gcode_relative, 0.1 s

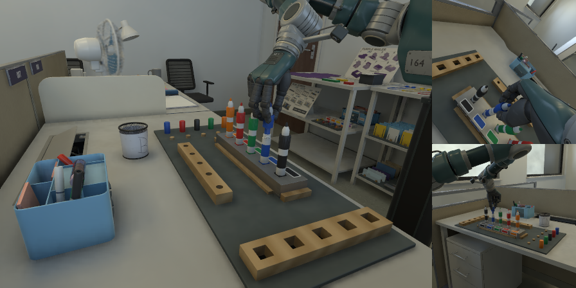R 502 -70 158, -3 0 -100, 96 29 -3, 15, tips 14 33 126, 23 64 124, 3 64 123, -10 40 66, -21 39 59. Base. Camera 840 393 304, -38 -85 -36, -92 40 3

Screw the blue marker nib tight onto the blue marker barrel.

G91 G1 X-0.3 Y0.0 Z-3.3 A0.0 B0.0 C0.0 S0.3
